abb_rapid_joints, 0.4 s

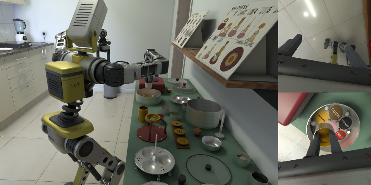R joints 92 14 -87 66 -90 94 -134, 537 -65 126, -1 0 -100, 8 -100 0, 24. L joints 123 58 -109 91 -73 99 -148, 452 330 235, 0 0 -100, 0 -100 0, 110. Torso joints 332. Base. Camera -513 -813 534, 73 58 -36, 63 -77 4
T_ROB_R: MoveAbsJ [91.5,14.4,-86.7,65.6,-89.6,94.3,-133.6], vmax, fine, tool0;
T_ROB_R: g_MoveTo 23.8;
T_ROB_L: MoveAbsJ [122.8,57.7,-109.2,91.3,-72.8,98.6,-148.0], vmax, fine, tool0;
T_ROB_L: g_MoveTo 110.0;
Set_torso [331.7];
Set_base [0.0,0.0,0.0];

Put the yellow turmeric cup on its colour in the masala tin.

T_ROB_R: MoveAbsJ [91.0,10.1,-87.4,57.7,-90.9,92.7,-137.2], vmax, fine, tool0;
T_ROB_R: g_MoveTo 28.6;
